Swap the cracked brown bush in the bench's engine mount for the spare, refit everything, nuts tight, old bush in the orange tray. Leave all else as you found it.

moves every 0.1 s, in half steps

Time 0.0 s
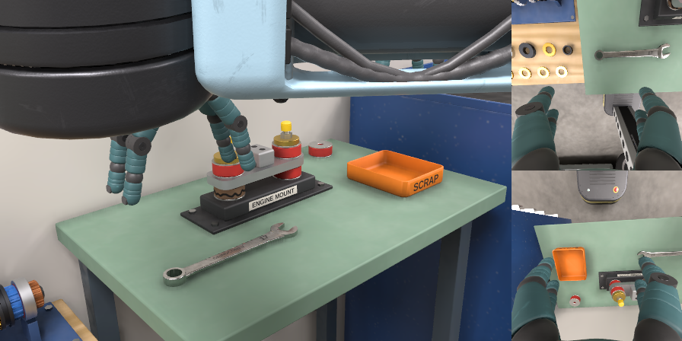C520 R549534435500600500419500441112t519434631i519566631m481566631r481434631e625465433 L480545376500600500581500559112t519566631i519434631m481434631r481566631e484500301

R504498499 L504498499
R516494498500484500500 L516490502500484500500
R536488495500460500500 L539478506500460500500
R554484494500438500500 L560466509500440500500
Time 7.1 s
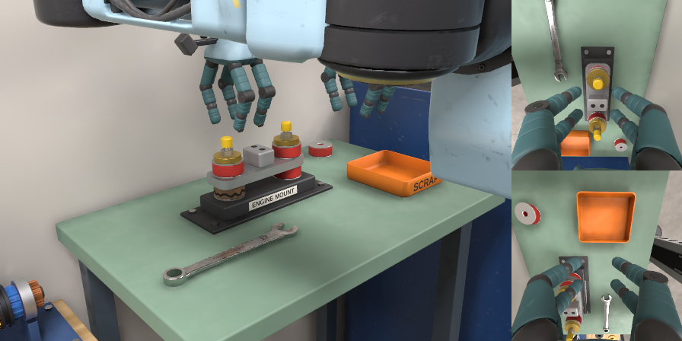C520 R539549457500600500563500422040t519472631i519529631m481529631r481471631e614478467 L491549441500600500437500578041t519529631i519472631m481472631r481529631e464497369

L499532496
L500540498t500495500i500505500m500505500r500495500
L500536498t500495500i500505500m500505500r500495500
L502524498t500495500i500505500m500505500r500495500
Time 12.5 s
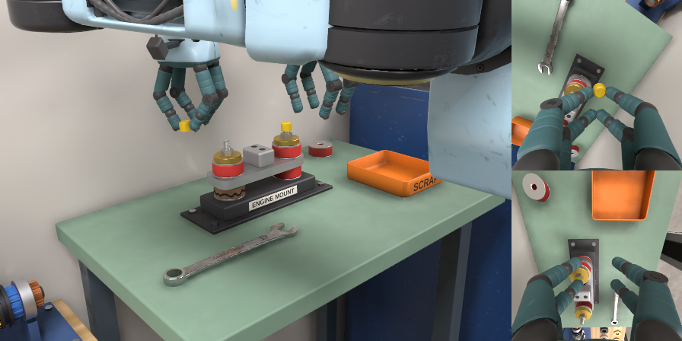C520 R521549456501600500563499422041t519472631i519529631m481529631r481471631e598478466 L473549440500600500406500534013t519518631i519489630m481493631r481506630e461497364

R423498487 L418540494500424500500t500495499i500506499m500506498r500495498
R434496489 L428564494500432502500t500495498i500507498m500506497r500494497
R444498492 L445586496500448502500t500494498i500509497m500507497r500493497
R457498494 L461596496500464502500m500508497
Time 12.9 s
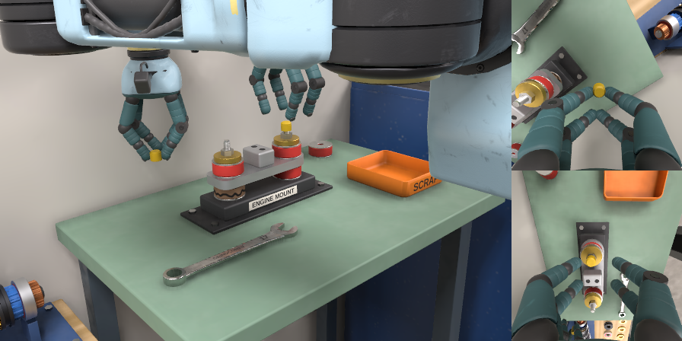C520 R509549454501600500563500422041t519472631i519529631m481529631r481471631e585480462 L461561439500600500400500494012t519517631i519489631m481494630r481506630e460502363

R475498496 L477594497500478502500
R490498497 L488586498500486502500
R500498498 L496572499502492502500
L498562498
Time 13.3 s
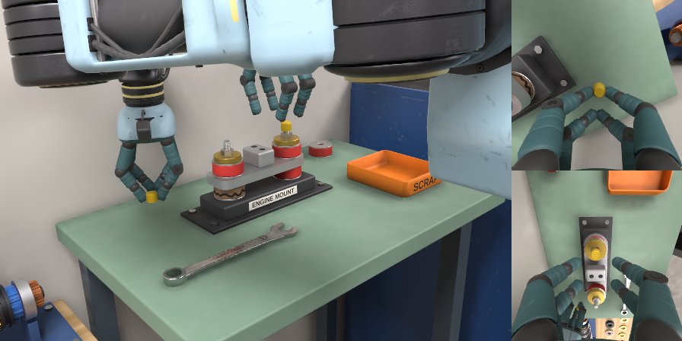C520 R507549454500600500563500422041t519472631i519529631m481529631r481471631e582480461 L458577439500600500401500485012t519517631i519489631m481494631r481506630e460509363

L500548498
L502538498500500500500t500496499i500507498m500505498r500495498
Lt500497499i500506498m500504498r500496499
L504508497
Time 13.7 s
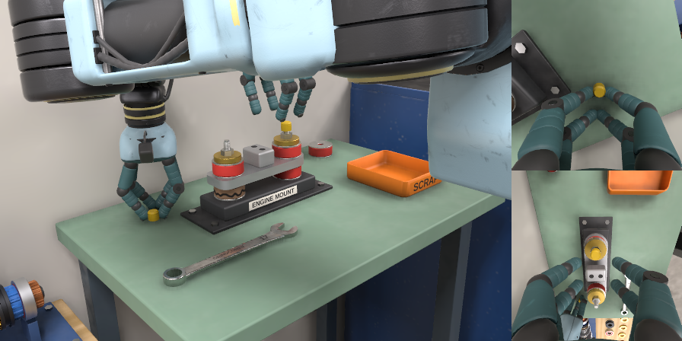C520 R507549454500600500563500422041t519472631i519529631m481529631r481471631e582480461 L458583439500600500401500485012t519517631i519489631m481494631r481507631e461512364

hold
hold
R502516502t500505500i500494500m500494500r500506500 L502502498t500497500i500504499m500503499r500497499
R503532504 Lt500499500i500501500m500501500r500499500
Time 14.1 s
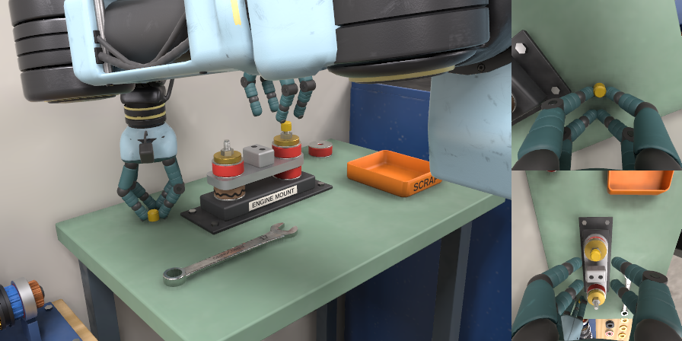C520 R507550454500600500563500422036t519474631i519527631m481527631r481473631e582480461 L458583439500600500401500485012t519518631i519489631m481494631r481507631e461512364

R503540504t500505500 Lt500501500i500499500m500499500r500501500
R502538502t500505500i500494500m500494500r500506500 L500498498t500503500i500496500m500497500r500503500
R502524500500502500500t500505500i500494500m500494500r500506500 L502474498500502500500t500505500i500494500m500495500r500506500e498482500
Rt500505500i500494500m500494500r500506500 L503446495500510500500t500508500i500489500m500487500r500513500
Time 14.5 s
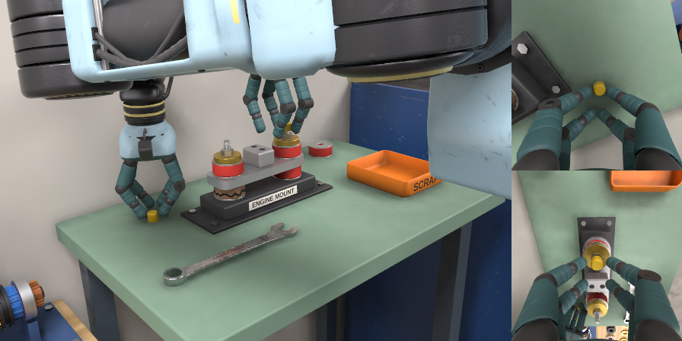C520 R507556455500600500563500422023t519480631i519520631m481520631r481480631e581483462 L458581439500600500401500486020t519522631i519485631m481490631r481510631e461512364

Rt500505500i500494500m500494500r500506500 L508432487500538500500t500504500i500492500m500488500r500512500
Rt500505500i500494500m500494500r500506500 L511438478500566500500t500498500
R502498498t500505500i500494500m500494500r500506500 L512454472500586500500
Rt500503500i500494500m500494500r500506500 L514468472500592500500
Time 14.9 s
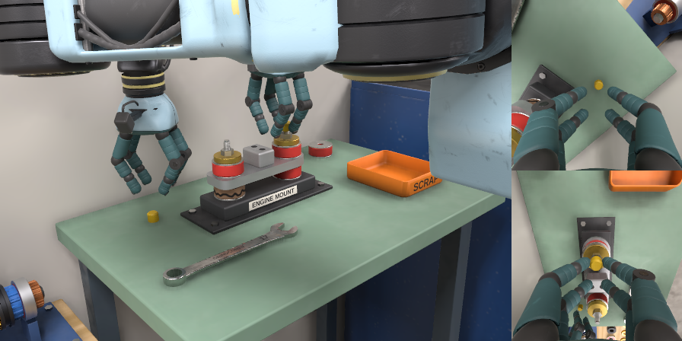C520 R507556454500600500562500422014t519485632i519515632m481513631r481487631e581483462 L459570436500600501404499527027t519522631i519479631m481480631r481521631e458506360

Rt500500499i500499500m500494500r500506500 L514478472498594500500
Ri500499499m500494500r500506500 L514480472498594500500
Rm500494500r500506500 L514480472500592500500
Rt500508497i500486494m500489495r500511495 L514480472500592500500
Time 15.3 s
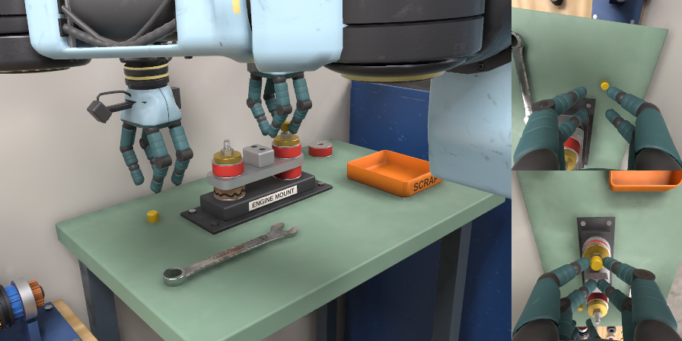C520 R507556454500600500562500422015t519484631i519515632m481507632r481493632e581483462 L462567431500600501434499575026t519521631i519479631m481479631r481521631e456504355

Rt500520491i500468483m500474483r500527483 L512480470500594500500
Rt500524488i500463477m500469476r500531476 L514482470498594500500
Rt500524487i500462475m500468475r500532475 L514482470498594500500
Rt500527484i500459469m500465470r500536469 L514482472498594500500
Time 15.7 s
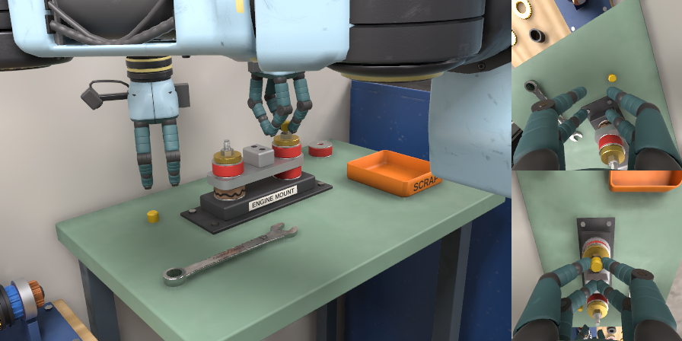C520 R507556455500600500562500422009t519487630i519512631m481505630r481495630e581483462 L464564426499600500488500599026t519521631i519479631m481479631r481521631e454503350

Rt500530481i500455463m500461464r500539464 L512480472500594500500
Rt500533478i500453457m500459458r500541458 L512480470500592500500
Rt500535475i500451450m500457452r500543452 L512480470500592500500e493488479
Ri500451451 L514480470498594500500e495488479
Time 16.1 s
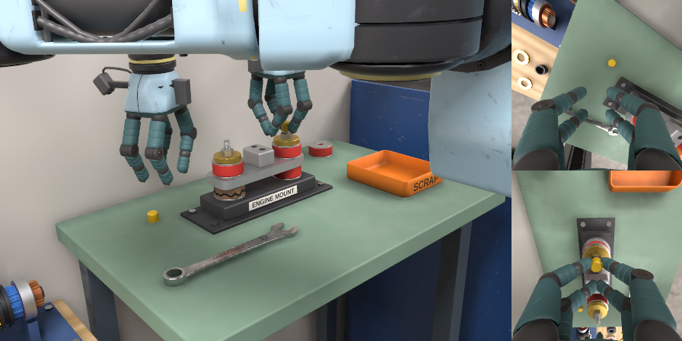C520 R507556455500600500562500422008t519488629i519512631m481504630r481496630e581483462 L466560421499600501544500590026t519521631i519479631m481479631r481521631e452502345

R499494496t499534476e496502499 L514482470498594500500e495488480
R499492496m500457453e497496496 L514482470498594500500
R499490496 L512480470500592498500
R497488496 L512480470500594498500
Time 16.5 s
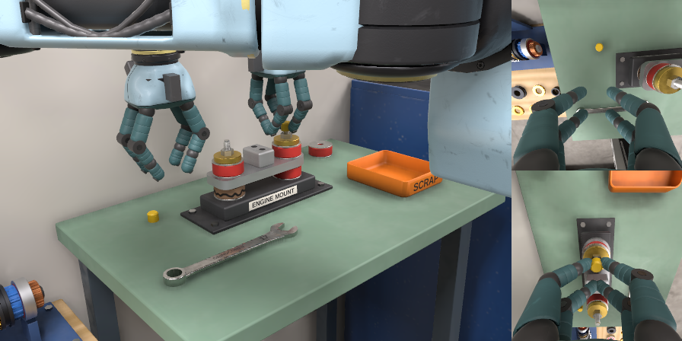C520 R507556455500600500562499422008t518488629i519512631m481504630r481496630e581483462 L468557416500600500587500550026t519521631i519479631m481479631r481521631e451500341

R497486496 L512482470500594500500
R497484496 L514480470500594500500
R499482496 L514480470498592500500
R499486494 L514482470498592500500
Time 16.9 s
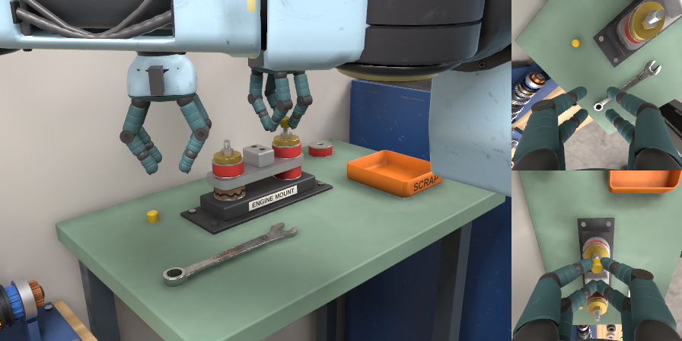C520 R507554455500600500562500422007t518489628i519512631m481504630r481496630e582482462 L470553410499600500600501493026t519521631i519479631m481479631r481521631e451499336

R499492496 L512482472498594500500
R500494500t501529483i500454459m500460461r500540461 L512482474500594500500
R502494500t501524487i500458468m500465470r500535470 L514480474500594500500
R504492499t501519491i500464476m500471478r500529478 L514482474500588500500e499494478
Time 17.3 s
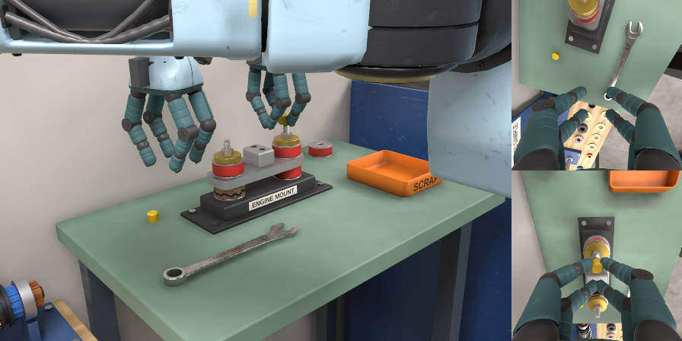C520 R507553454500600500562500422007t519488629i519512631m481505630r481495630e581482461 L472550405500600501579501439026t519521631i519479631m481479631r481521631e450499332

Rt500515494i500470482m500477484r500523484 L511486480498560500500e501490490
L506494489498530500500
hold
hold
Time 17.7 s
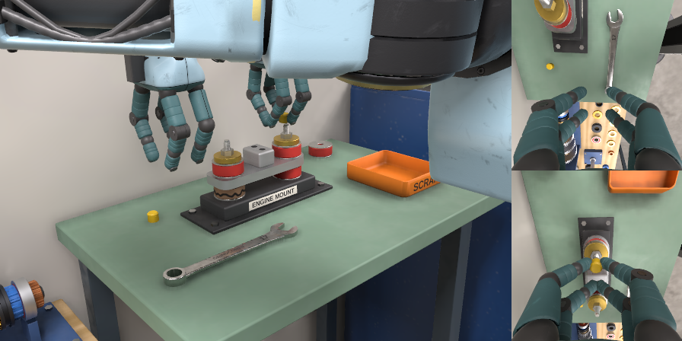C520 R507553454500600500562500422009t519487630i519512631m481505630r481495630e582482461 L473549404500600500565500424026t519521631i519479631m481479631r481521631e450497331

R502500500
hold
hold
L504498499
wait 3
R502488500t500512495i500477488m500482490r500518490
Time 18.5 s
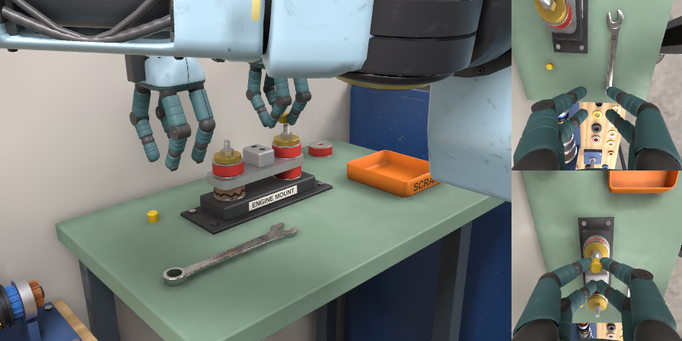C520 R507553454500600500562500422009t519487630i519512631m481505629r481495630e582482461 L473549404500600500566500425026t519521631i519479631m481479631r481521631e450497331

R502476500t500509497i500482491m500487493r500513493
R502468500t500507498i500485494m500490495r500510495
R504470499t500505499i500488495m500493497r500507497
R504478497t500504499i500490496m500495497r500506497
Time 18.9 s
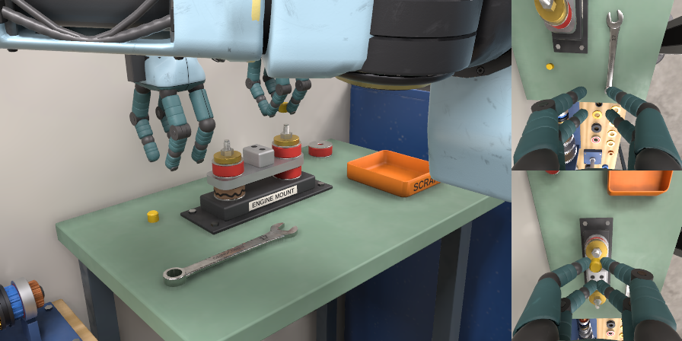C520 R507548454500600500562500422010t519485631i519512631m481506630r481494630e582480461 L473549404500600500566500425026t519521631i519479631m481479631r481521631e450497331

Rt500504499i500492497m500496498r500504498
Rt500504499i500493497m500497498
R502500500t500503499i500494498m500497499r500503499
Rr500502499
Ri500494498m500497499
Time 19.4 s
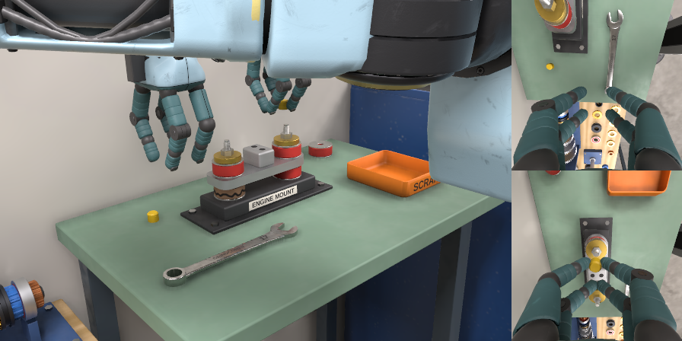C520 R507547454500600500562500422012t519484631i519512631m481507630r481493630e582480461 L473549404500600500566500425026t519521631i519479631m481479631r481521631e450497331

Rt500504499
R515500494 L506498513500506500500t500499500i500501500m500501500r500499500
R538502484 L513496534500516500500
R567506476 L521496560500528500500
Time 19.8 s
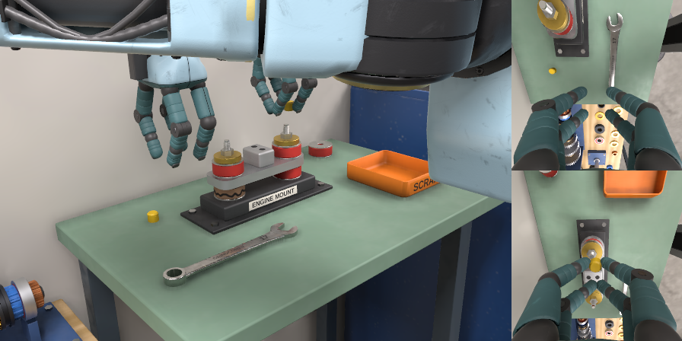C520 R510548453500600500562500422012t519485631i519512631m481507630r481493630e584479462 L474549407500600500561500421025t519520631i519479631m481480631r481520631e451497333

R590510469 L526494583500540500500i500501500
R602524465e574488520 L530492597500546500500
R598546463m500496499r500504499 L531492603502550500500
R582570468t500505498i500493497m500496498r500505498 L531496601502550502500
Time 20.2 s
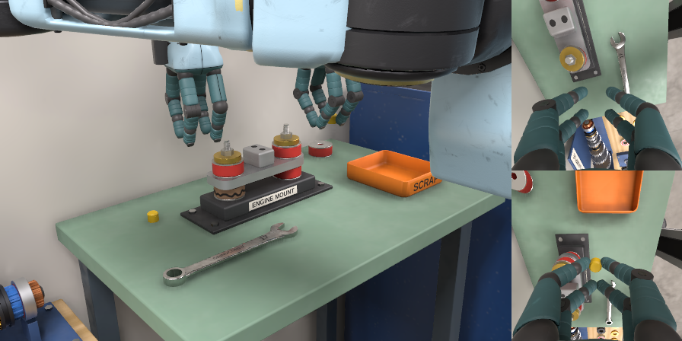C520 R527553447499600501562501422012t519485631i519512631m481506630r481493630e597477465 L479548425500600499536499407024t519520631i519480631m481480631r481520631e454496350

R563592473i500492497m500495498 L528504593502546502500
R544600481t500506498i500491496m500494497r500506497 L521518574502536502500
R532596487 L513538545502524500500
R521586489 L505548520
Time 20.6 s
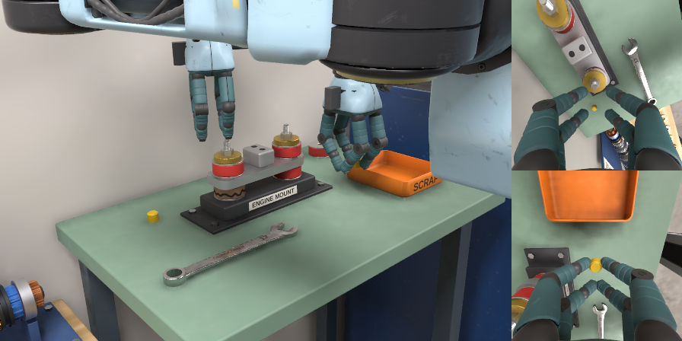C520 R535571444500600500562500422011t519485631i519512631m481506630r481494630e600483468 L483552437500600499516499401024t519520631i519480631m481480631r481520631e460498363

R513574492i500491497 L501548504
R505560495 L502534500
R504546497 L502520498
R502530498 L502506498
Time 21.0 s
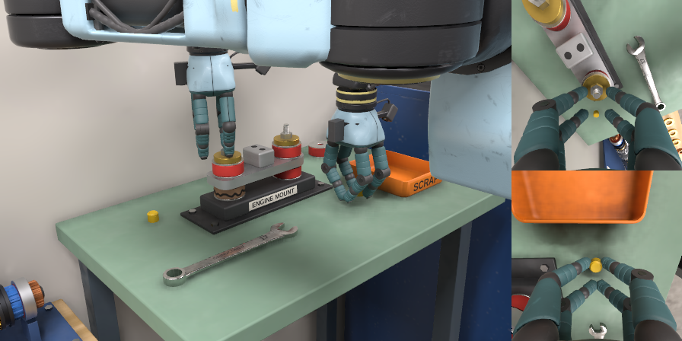C520 R536582443500600500562500422011t519485631i519513631m481506630r481494630e598489469 L483558437500600500515500401024t519520631i519480631m481480631r481520631e461501364

R502516498t500504499i500493498m500497499r500503499
Rt500503499i500494498m500498499r500502499
hold
Rt500504499
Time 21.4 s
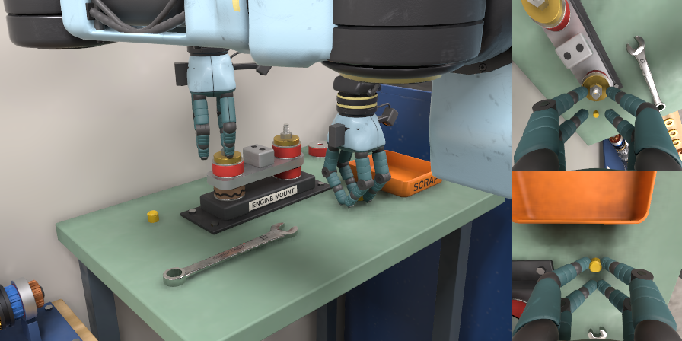C520 R536583443500600500562500422011t519485631i519512631m481507630r481493630e597490469 L483558437500600500516500401024t519520631i519480631m481480631r481520631e460501364

Rm500496499r500504499
Rt500505498i500493497m500496498r500505498
Rm500495498
Rt500506498i500492497m500494497r500506497 L500500498
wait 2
Rt500503499i500496499m500497499r500503499 L500500498500498500500t500495500i500505500m500505500r500495500
R500502498t500499500i500500499m500501500r500500501 L500500498500496500500
Rt500498500i500502500m500502500r500498500 L502500498500494500500t500495500i500505500m500505500r500495500
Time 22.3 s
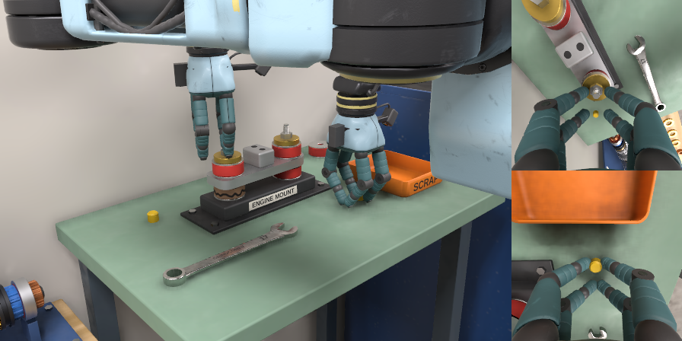C520 R536583443500600500562500422012t519485631i519513631m481507630r481493630e597490469 L482558437500600500517500401018t519517631i519483631m481483631r481517631e460501364

R500498498t500496500i500505500m500504500r500496500 L502500498t500494500i500505500m500505500r500495500
R500474500t500492500i500508500m500511500r500486500e504482497 L502502498500496500500t500495500i500505500m500505500r500495500
R502448502500506500500t500491500i500509500m500512500 Lt500499500i500501500m500505500r500495500
R504426512500528500500t500497500i500505500m500510500 L501502496500496500500t500500499i500500499m500505500r500495500
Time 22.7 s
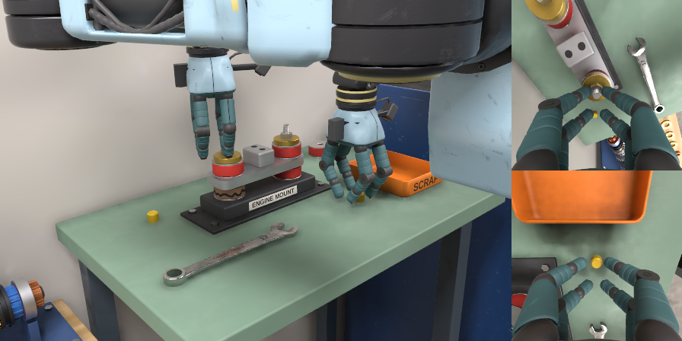C520 R536581443500600500562500422022t519479631i519518631m481513630r481487631e598487468 L482558437500600500519500402013t519514632i519485632m481488631r481513631e460501364

R507422523500554500500t500501500m500506500 Li500500499m500505500r500495500
R507430535500574500500m500503501 L502504498500496502500m500505500r500495500
R508442539500584500500 L502502498500492502500m500505500r500495500
R508450541500588500500r500499501 L501502494500476500500t500496499i500506498m500504498r500496498
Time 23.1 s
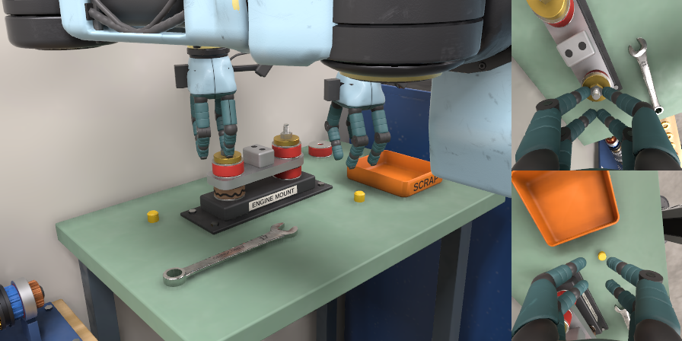C520 R537566449500600500526500403027t519478631i519521631m481521631r481479631e605482468 L483559437500600500522500402014t519514631i519484631m481493631r481507631e460501364

R508454541500588500500e525478494 L503502492500454500500t500494498i500509497m500507496r500493496
R508454541500588500500 L506502487500418500500
R510454541500588498500 L512502482500386500500t500494498i500509497
R510454541500588498500 L515502482500366500500
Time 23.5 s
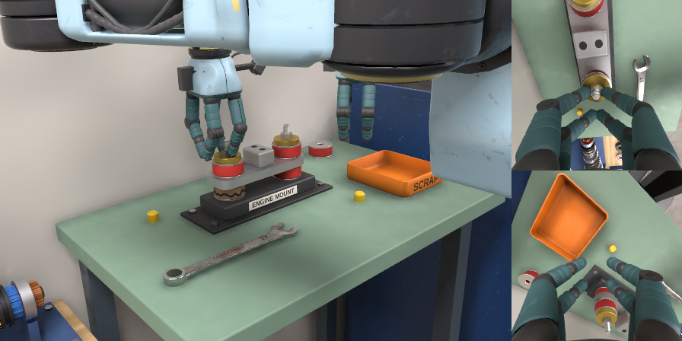C520 R538558457500600500471500404026t519479631i519521631m481521631r481479631e610478467 L483559435500600500561500421013t518513631i519485631m481494630r481506630e460501362

R510454539500586500500 L518502485500360500500
R507458535500580500500 L521502489500360500500
R506464529500568500500 L523502493500360500500
R503478520500542500500 L522502499500358500500e503498510
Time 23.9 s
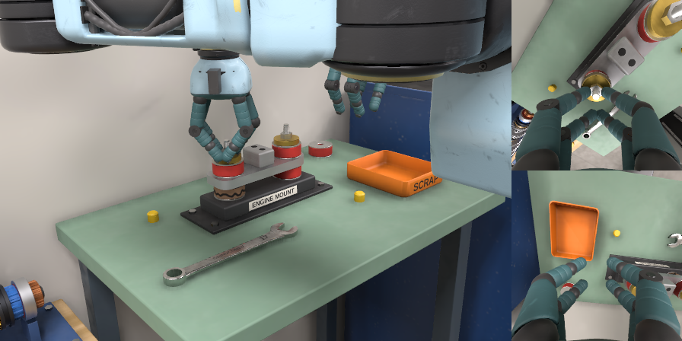C520 R540551463500600500432500427026t519479631i519521631m481521631r481479631e614476466 L487559434500600500599500485012t518513631i519485631m481494630r481506630e459502362

R501490508 L523502503500358500500e510494513
L519502507500358500500
R500498498502502500500 L518502512500358500500
L514502514500358498500
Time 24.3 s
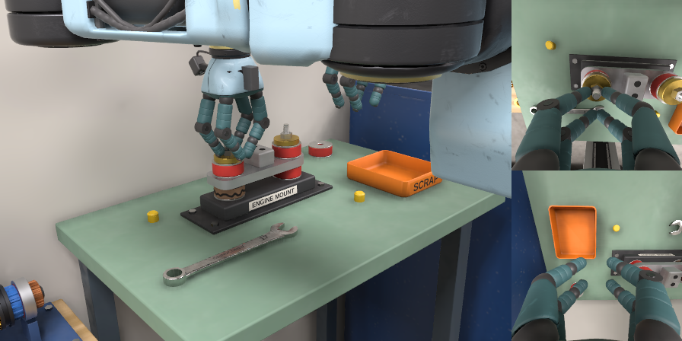C520 R540549465500600500422500437026t519479631i519521631m481521631r481479631e614475466 L491559435499600500567500574012t518513631i519485631m481494630r481506630e461501365

R500498498500500500500 L511500517500358498500
L505500518500358500500
L501502518500358500500
L496502517500358500500
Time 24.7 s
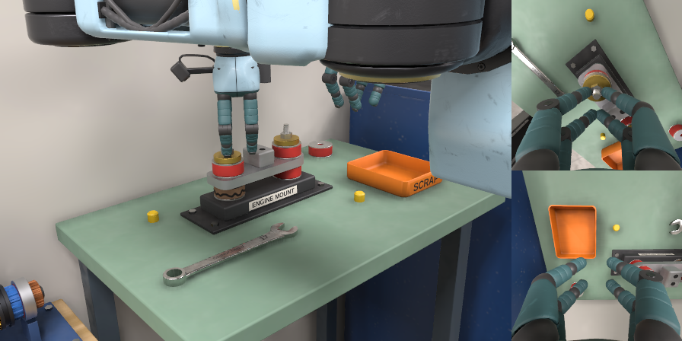C520 R540549465500600500422500437026t519479631i519521631m481521631r481479631e615475466 L492559439500600500486500599012t518514631i519485631m481494630r481506630e463501368

L492502515502360500500
L488502514502360500500
L483502511500358500500
L481500507500358498500
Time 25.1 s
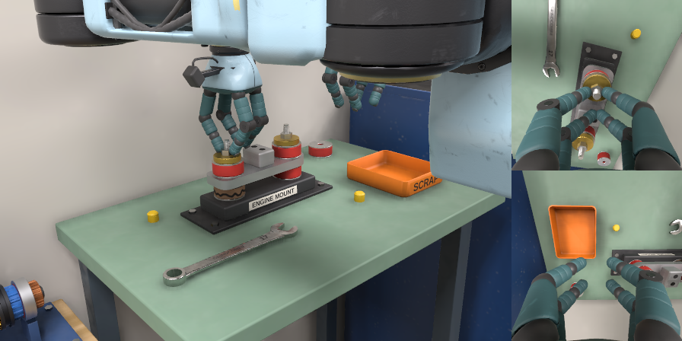C520 R540549465500600500422500437026t519479631i519521631m481521631r481479631e615475466 L489559442499600500415499553012t518514631i519486631m481494630r481506630e464501370

L480502503500358498500e498498500
L479502497502358500500e497496496
L479500493502358500500e495494495
Re496498499 L482500488500358500500
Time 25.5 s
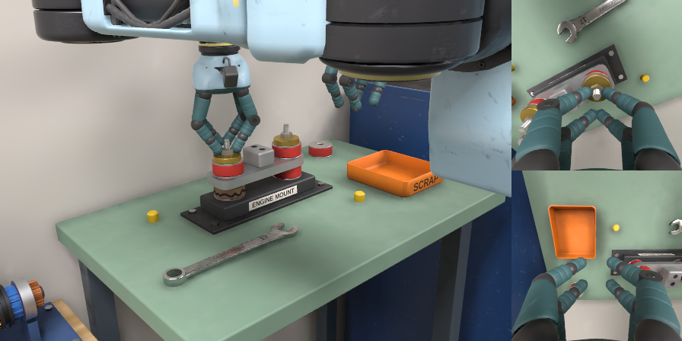C520 R540549465500600500422500437026t519479631i519521631m481521631r481479631e614475466 L486559442500600500405500469012t518514631i519485631m481494630r481506630e464500369

L484500486500366500500
L490502487500408500500i499507498
L497502492502454500500
R502500498 L499502496
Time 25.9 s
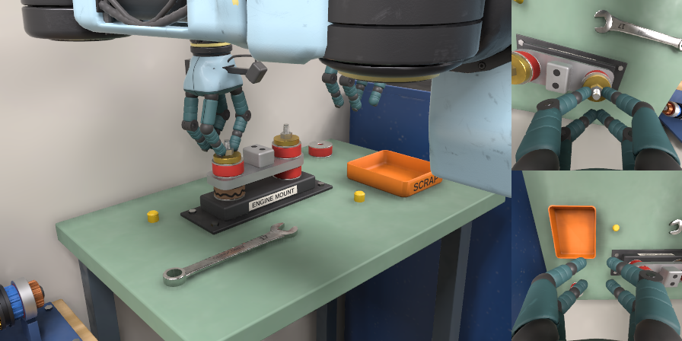C520 R540549465500600500422500437026t519479631i519521631m481521631r481479631e614475466 L483559441500600500441500420013t518514631i519485631m481494630r481506630e463500367

R502500498
hold
Lt500495498i499506498m500505498r500495498
L502498498t500498499i500502499m500502499r500498499
L502496500500510500500t500501500i500499500m500499500r500501500
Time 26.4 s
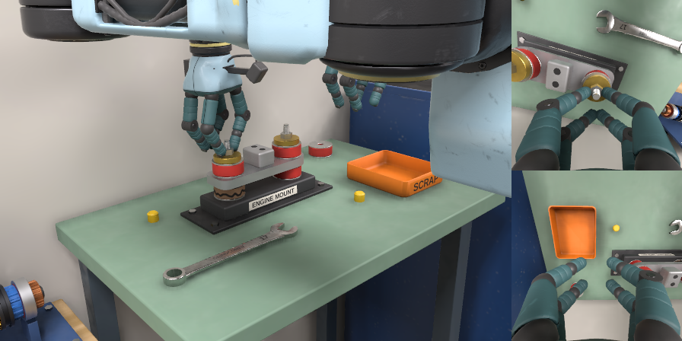C520 R540549465500600500422500437026t519479631i519521631m481521631r481479631e614475466 L483559441500600500441500419014t518514631i519484631m481494630r481507630e462500367

L507496503500548500500t500503500i500497500m500497500r500503500
L513496508500590500500t500505500i500495500m500495500r500505500
L518496510500620500500t500506500i500494500m500489500r500510500
L521498507500630502500t500503500i500498500r500510500
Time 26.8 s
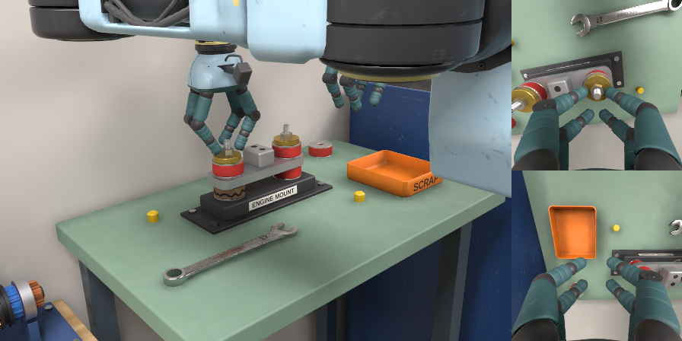C520 R540549465500600500422500437026t519479631i519521631m481521631r481479631e614475466 L485558442500600500412500453022t518519631i519480631m481489630r481511631e463500369

L520498501500632502500i500501500
L522498497500634500500t500499500i500502500
L521498493500634500500
L521500489500634500500
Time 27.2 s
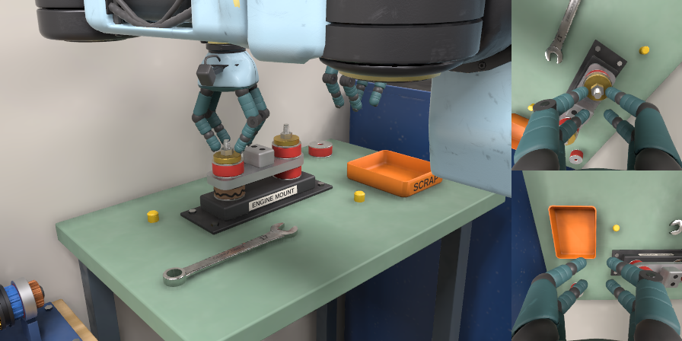C520 R540549465500600500422500437026t519479631i519521631m481521631r481479631e614475466 L489558442500600500410500543022t518519631i519481631m481482631r481519631e464500370

L518500485500632500500
L514500482500632500500
L511500480500632500500
L507500477500634500500
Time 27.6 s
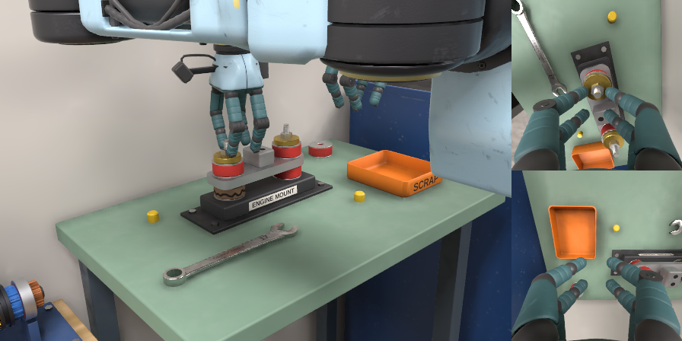C520 R540549465500600500422500437026t519479631i519521631m481521631r481479631e614475466 L492558439500600500471500596022t518519631i519481631m481482631r481519631e463501368

L502498475500634500500
L499498476500632500500
L495498479500632500500
L491500479500632500500
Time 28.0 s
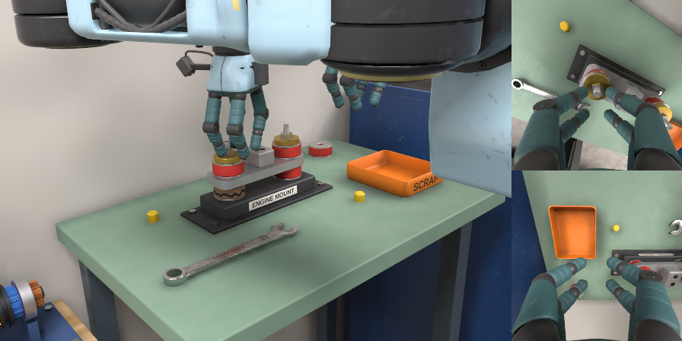C520 R540549465500600500422500437026t519479631i519521631m481521631r481479631e614475466 L491558436500600500551500586022t518519631i519481631m481482631r481519631e461501365

L487500482500634500500
L484500484500634500500
L480498489500634500500
L479498493500632500500
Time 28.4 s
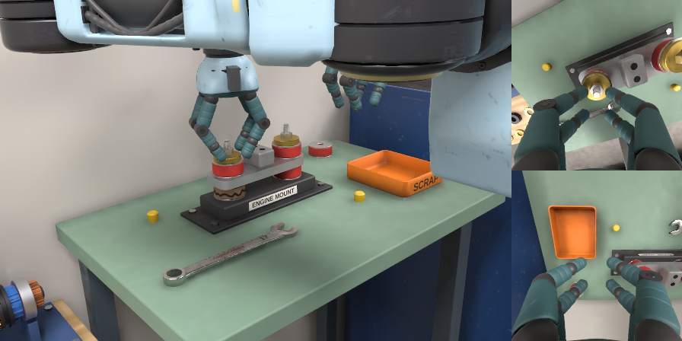C520 R540549465500600500422500437026t519479631i519521631m481521631r481479631e614475466 L488558433500600500598500519022t518519631i519481631m481482631r481519631e459501362

L480498499500632500500
L480500503500632502500e498496500
L481500507500634502500e501496504
L483498511500634502500e505496507
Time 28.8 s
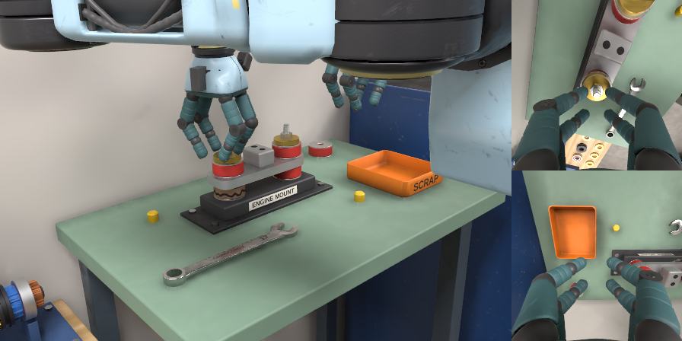C520 R540549465500600500422500437026t519479631i519521631m481521631r481479631e614474466 L484558434500600500580500441022t518519631i519481631m481482631r481519631e459501362

L488498512500634500500e505502509
L490498514500626500500e508498513
L495500509500586500500e505500509
L499500504500542500500
